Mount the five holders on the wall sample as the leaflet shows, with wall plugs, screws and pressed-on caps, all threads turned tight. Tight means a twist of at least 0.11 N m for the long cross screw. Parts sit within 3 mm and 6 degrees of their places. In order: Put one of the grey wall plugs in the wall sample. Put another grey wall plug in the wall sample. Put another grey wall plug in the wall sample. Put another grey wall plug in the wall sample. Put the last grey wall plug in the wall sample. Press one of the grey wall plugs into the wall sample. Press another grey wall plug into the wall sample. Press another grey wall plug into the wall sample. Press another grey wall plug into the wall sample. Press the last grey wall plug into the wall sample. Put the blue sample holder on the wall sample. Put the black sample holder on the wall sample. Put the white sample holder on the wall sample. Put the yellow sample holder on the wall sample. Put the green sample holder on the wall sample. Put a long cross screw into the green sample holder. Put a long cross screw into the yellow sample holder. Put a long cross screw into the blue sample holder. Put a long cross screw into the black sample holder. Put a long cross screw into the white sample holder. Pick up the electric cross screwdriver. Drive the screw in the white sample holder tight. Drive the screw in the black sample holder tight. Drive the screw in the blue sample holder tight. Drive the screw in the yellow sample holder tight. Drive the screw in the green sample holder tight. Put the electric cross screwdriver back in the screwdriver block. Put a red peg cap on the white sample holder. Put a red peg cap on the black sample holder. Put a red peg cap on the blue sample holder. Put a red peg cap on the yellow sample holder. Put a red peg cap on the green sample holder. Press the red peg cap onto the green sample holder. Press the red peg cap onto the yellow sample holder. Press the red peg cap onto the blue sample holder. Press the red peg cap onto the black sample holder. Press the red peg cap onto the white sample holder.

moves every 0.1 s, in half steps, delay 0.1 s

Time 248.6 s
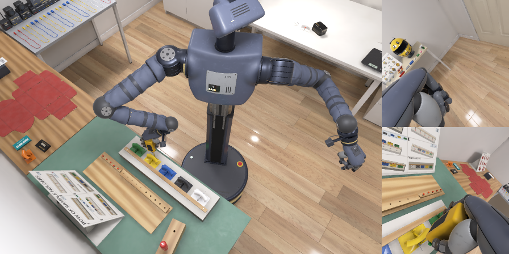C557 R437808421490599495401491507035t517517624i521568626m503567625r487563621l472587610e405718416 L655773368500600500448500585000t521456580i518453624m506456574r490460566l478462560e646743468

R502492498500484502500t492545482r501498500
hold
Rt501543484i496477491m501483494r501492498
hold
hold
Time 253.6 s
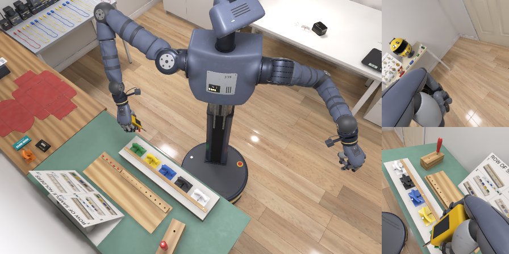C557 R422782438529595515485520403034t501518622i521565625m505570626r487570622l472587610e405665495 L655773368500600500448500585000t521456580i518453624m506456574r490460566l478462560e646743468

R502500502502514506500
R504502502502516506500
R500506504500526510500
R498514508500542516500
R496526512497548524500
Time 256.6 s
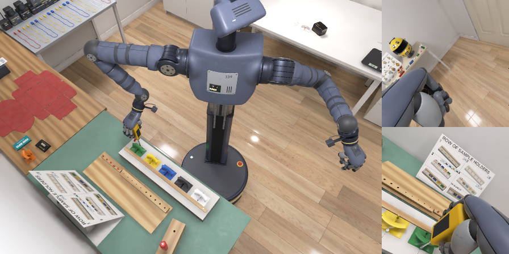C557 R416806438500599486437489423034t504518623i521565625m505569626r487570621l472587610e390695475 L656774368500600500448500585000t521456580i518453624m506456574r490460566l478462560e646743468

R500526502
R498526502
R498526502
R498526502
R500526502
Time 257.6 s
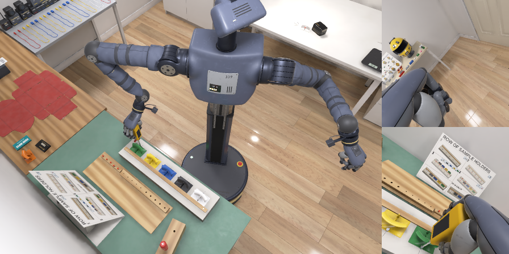C557 R417808438500599486437489423034t504518623i521565625m505569626r487570621l472587610e390697475 L656774368500600500448500585000t521456580i518453624m506456574r490460566l478462560e646743468

R498528502
R500528502
R500528502
R498528502
hold
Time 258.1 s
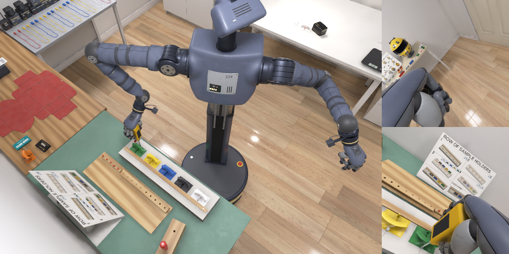C557 R416809438500599486437489423034t504518623i521565625m505569626r487570621l472587610e390697475 L656774368500600500448500585000t521456580i518453624m506456574r490460566l478462560e646743468

hold
hold
Rt516544485m499483494r500495499
hold
hold
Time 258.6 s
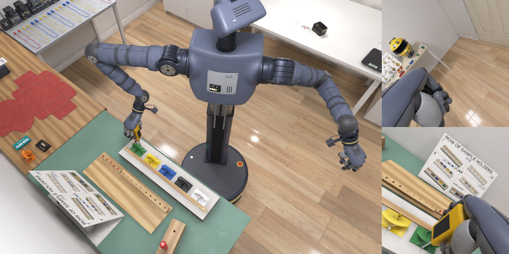C557 R417809438501599486438489422034t502518622i522565625m505570626r487570621l472587610e390697475 L656774368500600500448500585000t521456580i518453624m506456574r490460566l478462560e646743468

R498514504500478496500
R500504504500450496500
R502500504498436496500
R504496504498432498500
R504494504500436498500
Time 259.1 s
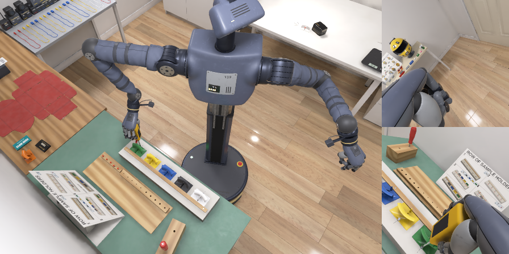C557 R417809439507599488478490403035t510517624i521567626m504568626r487567621l472587610e391690474 L655773368500600500448500585000t521456580i518453624m506456574r490460566l478462560e646743468

R506492504500442498500t505545484i499475490m500485495
R506492504498450498500t500545483i499473489
R506490506498456498500t495544482m501487495
R506490506498468500500t491544483i501471489r500497500e500492488
R502490502498480500500t493544482e499492476
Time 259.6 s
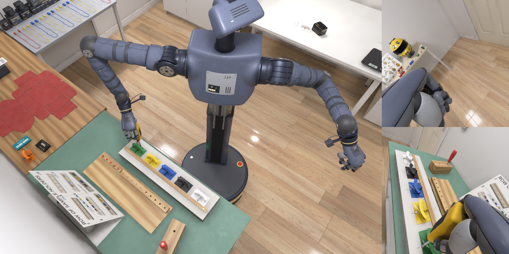C557 R417807441512599493522490403035t508518624i519567625m503569626r487569621l472587610e391686472 L655773368500600500448500585000t521456580i518453624m506456574r490460566l478462560e646743468

R500494502500484500500t499543484i502473490e497496462
R500500498500488500500i501475490r501492498e497502464
hold
Ri500477491r501491497
R500496502
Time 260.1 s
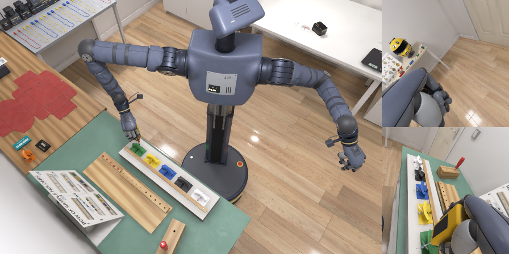C557 R417808440513599494528490405034t503518623i521565625m504569626r487570622l472587610e390685466 L655773368500600500448500585000t521456580i518453624m506456574r490460566l478462560e646743468

hold
R514484498
R530462493498502500500
R554450481496506502500t505543485i498479492
R583450464494512502500
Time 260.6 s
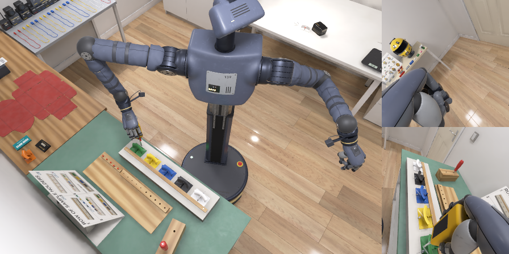C557 R424801438512599491526488404034t502518623i522565625m504569626r487570622l472587610e391680465 L655773368500600500448500585000t521456580i518453624m506456574r490460566l478462560e646743468

R589460444490516504500
R578474426486518504500
R562490408486518504500
R547500393486516506500
R535506387486510506500
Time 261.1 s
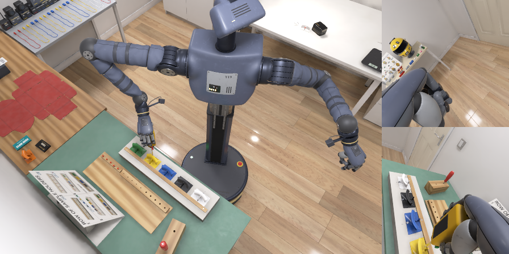C557 R444795416506597479511478403034t502518623i521565625m504569626r487570622l472587610e390693471 L656773368500600500448500585000t521456580i518453624m506456574r490460566l478462560e646743468

R529510383486504508500
R525510381490498508500
R523510381496492506500
R523508381500482504500
R525506381504474504500
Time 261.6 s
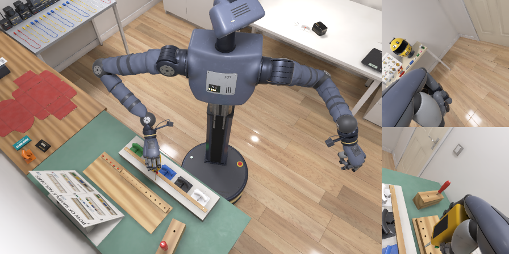C557 R451799383503596473517473405034t502518623i521565625m504569626r487570622l472587610e394724471 L656773368500600500448500585000t521456580i518453624m506456574r490460566l478462560e646743468

R525502387506470502500
R525498397508468500500
R522496405510468500500
R522494413510468500500
R520492420510470498500
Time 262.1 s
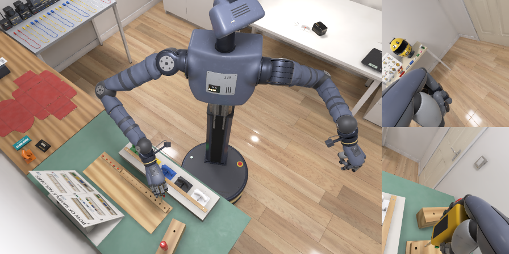C557 R459799354510598485548482414034t502518623i521565625m504569626r487570622l472587610e397730444 L656773368500600500448500585000t521456580i518453624m506456574r490460566l478462560e646743468

R518492424510472498500
R520488418510472500500
R526482411510470498500e546504405
R532480409510472496500
R534486415508476498500
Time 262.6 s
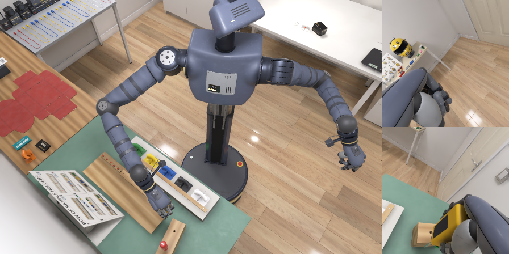C557 R467796330514599499569489428034t502518623i521565625m504569626r487570622l472587610e407728418 L655773368500600500448500585000t521456580i518453624m506456574r490460566l478462560e646743468

R530496427504480500500
R519520452502488500500
R509534478500494500500
R502522494
hold
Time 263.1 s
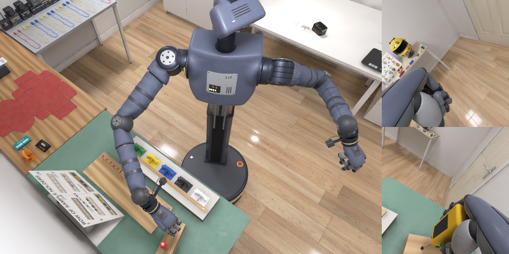C557 R471801321514599501575490434034t502518623i521565625m504569626r487570622l472587610e420734406 L656773368500600500448500585000t521456580i518453624m506456574r490460566l478462560e646743468

R498498502500500500500
hold
hold
R498510498504496500500
R496522500506490498500
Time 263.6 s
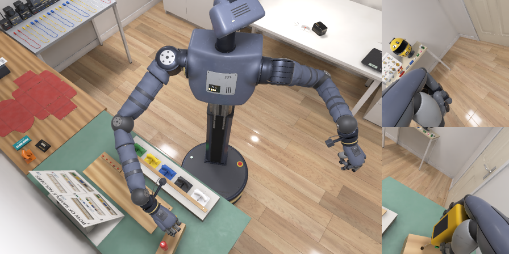C557 R470802321515599503575491435034t502518623i521565625m504569626r487570622l472587610e421734405 L656773368500600500448500585000t521456580i518453624m506456574r490460566l478462560e646743468

R500526502506492498500
R500528500
R500534500500500500500
R500540502
R500542502
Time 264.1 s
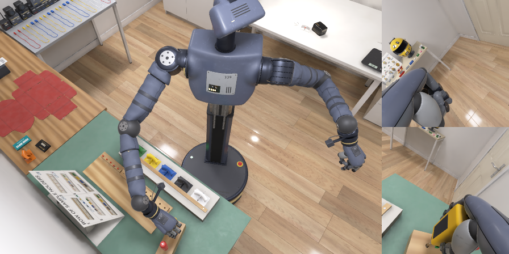C557 R470812321516599506578492437034t501518623i521565625m504569626r487570622l472587610e428739404 L656773368500600500448500585000t521456580i518453624m506456574r490460566l478462560e646743468

R500540500
R500532500
R502520500
R500510502
hold
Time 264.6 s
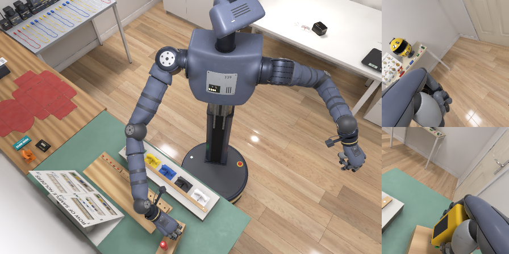C557 R470820321516599506578492438034t501518623i521565625m504569626r487570622l472587610e433743403 L656773368500600500448500585000t521456580i518453624m506456574r490460566l478462560e646743468

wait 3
R500496500
hold
R498496500
hold
R500496500
hold
R500500500t502523496i500489497m501492498r500495498l500501500
R500500500t500501500i500500501m500499500r500499500l500501500
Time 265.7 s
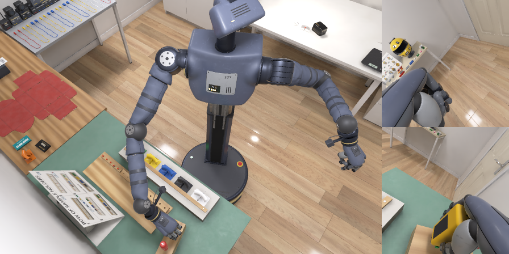C557 R470819321515599506578492437034t501518623i521565625m504569626r487570622l472587610e433743403 L656773368500600500448500585000t521456580i518453624m506456574r490460566l478462560e646743468

Rt500499500i500502500m500501500r500502500
Rt500498500i500503500m500503500r500503500l500502499
Rt499497499i500503499m500504499r500504500l500504499
Rt503495500i500509499m500507499r500507500l500509497
Rt508489500i500517499m500514499r500515500l500513495
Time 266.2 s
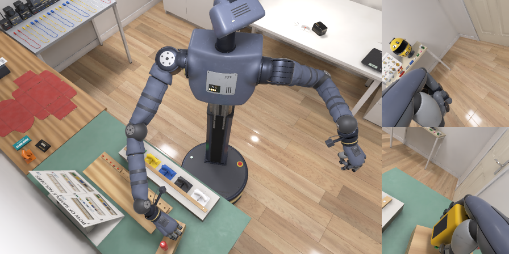C557 R470819321516599506578492437042t501514622i521569626m504573626r487574622l472588610e433743403 L656773368500600500448500585000t521456580i518453624m506456574r490460566l478462560e646743468

Rt510490502i500519500m500516500r500516500
Rt509493501i500513500r500510500l500508496
Rt506498501m500505500l500505497
Rl500502499
Rt502501500l499500500
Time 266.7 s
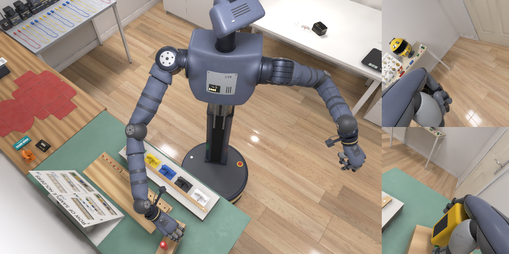C557 R470819321515599506578492437071t513503624i521589625m504590626r487590622l473600604e433743403 L656773368500600500448500585000t521456580i518453624m506456574r490460566l478462560e646743468

R500486500l499499501e488488500
R500464500l500497502e472478503
R500440500l500496502e462470507
R498422500l501495502e458462507
R498410500l500495502e458456507
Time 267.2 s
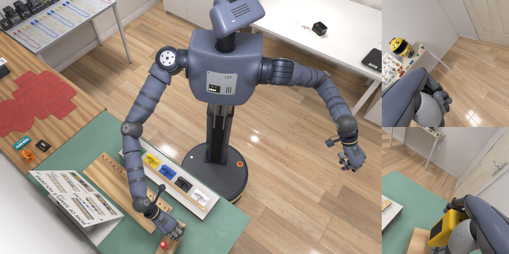C557 R470810321515599506578492437070t515504624i521589625m504590626r487590622l472597606e425737404 L656773368500600500448500585000t521456580i518453624m506456574r490460566l478462560e646743468

R500408502l500495502e462456505
R500430502e474466503
R500468500
hold
hold
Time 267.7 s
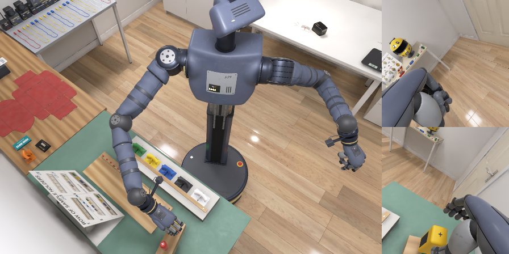C557 R470793321515599506578492437070t515504624i521589625m504590626r487590622l472591608e419730404 L656773368500600500448500585000t521456580i518453624m506456574r490460566l478462560e646743468

hold
hold
hold
Rt500498501i499502501m500494498r500499500
Rt500493501i497508501m500477490r500484496l501493502
Rt500488500i495513499m501462473r501459479l504469499
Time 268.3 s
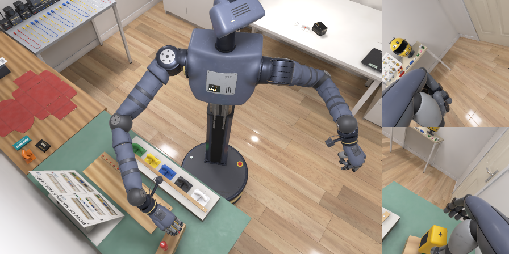C557 R470793321515599506578492437070t515502625i520593626m504581623r487586621l472590609e419730404 L656773368500600500448500585000t521456580i518453624m506456574r490460566l478462560e646743468

Rt500487499i495513498m502462460r503453455l508448479
Rt501490498m501477461r503470452l506456454
Rr502490470l503480454
Rm501499490l500498474
Rm500500496r500500498l499503492
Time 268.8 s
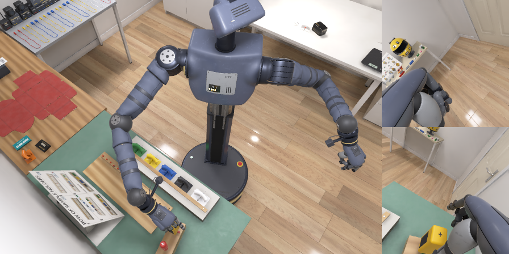C557 R470793321515599506578492437070t515488623i515604624m506543576r490540571l479538563e419730404 L656773368500600500448500585000t521456580i518453624m506456574r490460566l478462560e646743468

Rt500505501i500498500m500500498r500500495l500501497
R488492514500504500500t500514501i500490501
R471480531500510500500t500516500i500488501r500500497
R453476551502520502500t500513496i500491500
R436476568504528502500t500511490i500491491
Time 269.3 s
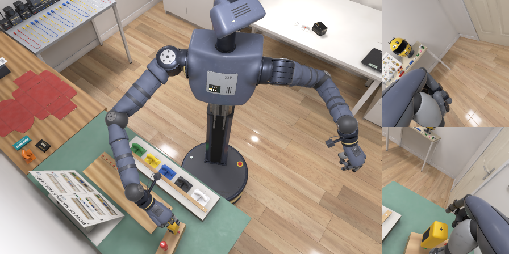C557 R464790327515599505572493431048t516504623i515591626m506543574r490540566l478539560e411727412 L656773368500600500448500585000t521456580i518453624m506456574r490460566l478462560e646743468

R426482574506532504500t500512484i500490486e430460582
R424496574510536506500t500510486i501489483e442460579
R426510568512540506500t501511491i501490489e454468575
R424526562512544508500t501510497i501490495e464474569
R425538558512546510500t501512499i501490499
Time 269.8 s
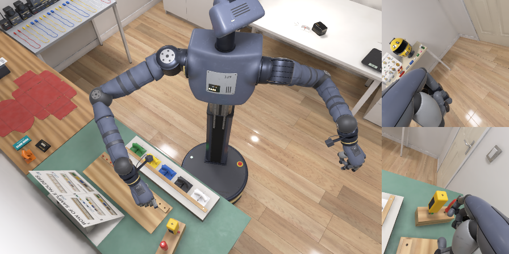C557 R443790347511599508543503410022t517521607i516574608m506543574r490540566l478539560e396718433 L656773368500600500448500585000t521456580i518453624m506456574r490460566l478462560e646743468

R425546554510548512500i502488500
R425552552510550512500i501493500
R427556550508550512500t501503500i501495500
R427556548506552514500t500502500i500499499
R427554548502554514500t500501498i501492497m500500499r500500498l501500498
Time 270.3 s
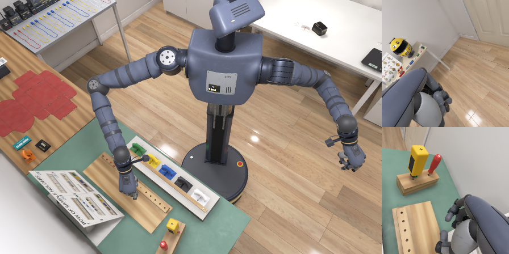C557 R422805361505599512496513401007t518531606i518563608m506543574r490540566l478539560e392718446 L655773368500600500448500585000t521456580i518453624m506456574r490460566l478462560e646743468

R427554550500554514500t500499500i500498500m500501500r500500499l501500500
R427552554498554512500t500502499i500497499
R431552558496554510500t502512495i502491495m500500498r500500498l500500498
R434554564494554510500t500502500i500500501m500500501r500500501l500500501
R440554569492552508500t500498502i499503502m500500501l500500501
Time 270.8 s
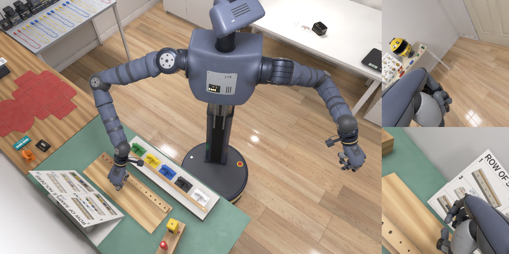C557 R401821379500600508442506419000t518537604i519556606m506544573r490540565l479539559e392721454 L655773368500600500448500585000t521456580i518453624m506456574r490460566l478462560e646743468

R448554573492550506500t499495504
R454556577492548504500
R458558579492544502500e504514514
R460560579494540500500
R464562577494538500500t500500499
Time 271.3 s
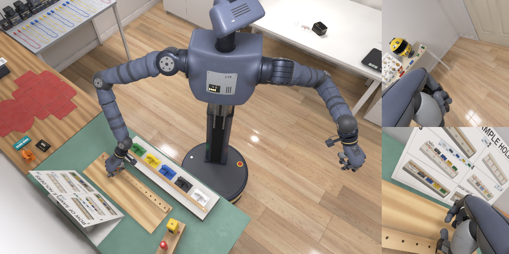C557 R389835398500600501416500446004t517533607i518561608m506544574r490540566l479539560e393726460 L656773368500600500448500585000t521456580i518453624m506456574r490460566l478462560e646743468

R474560565496530500500
R483552546500520500500
R491536524502512500500
R496516510
hold
